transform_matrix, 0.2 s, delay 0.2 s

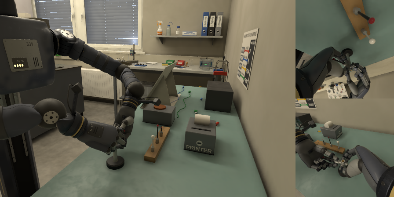R 531 -15 931, -15 60 -78, 97 25 0, 19, tips 16 29 124, 24 63 125, 7 63 125, -10 43 56, -22 42 50. L 525 21 931, 17 -98 -9, 14 -7 99, 12, tips 15 -33 125, 23 -61 126, 7 -61 125, -10 -40 66, -21 -39 60. Camera 853 -439 1244, -41 86 -29, 90 44 2
right matrix: -0.197 0.968 -0.154 0.531 0.758 0.250 0.602 -0.015 0.621 0.002 -0.783 0.931; gripper: 0.019; thumb: 0.016 0.029 0.124; index: 0.024 0.063 0.125; middle: 0.007 0.063 0.125; ring: -0.010 0.043 0.056; little: -0.022 0.042 0.050
left matrix: 0.975 0.139 0.175 0.525 0.185 -0.065 -0.981 0.021 -0.125 0.988 -0.089 0.931; gripper: 0.012; thumb: 0.015 -0.033 0.125; index: 0.023 -0.061 0.126; middle: 0.007 -0.061 0.125; ring: -0.010 -0.040 0.066; little: -0.021 -0.039 0.060

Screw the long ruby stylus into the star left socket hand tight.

right matrix: -0.197 0.968 -0.154 0.531 0.758 0.250 0.602 -0.015 0.621 0.002 -0.783 0.932; gripper: 0.004; thumb: 0.017 0.042 0.120; index: 0.023 0.056 0.123; middle: 0.006 0.057 0.123; little: -0.021 0.041 0.051
left matrix: 0.975 0.139 0.172 0.525 0.183 -0.070 -0.981 0.021 -0.124 0.988 -0.093 0.931; gripper: 0.000; thumb: 0.015 -0.035 0.124; index: 0.023 -0.057 0.125; middle: 0.007 -0.053 0.125
